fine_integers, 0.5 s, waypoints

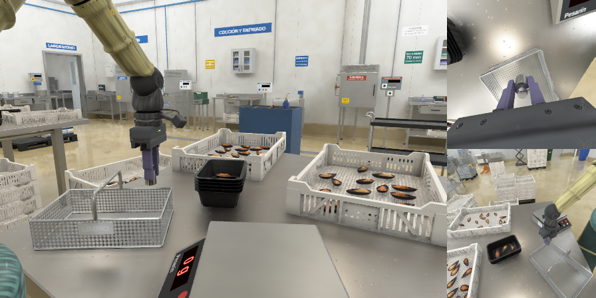R 454 -292 164, -1 1 -100, -91 42 1, 27. Camera -273 -268 386, 94 -27 -22, -28 -96 0
45388,-29171,16426,16950,-26375,-186,2693

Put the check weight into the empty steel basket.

48627,-27960,6893,19193,-24841,-44,1504
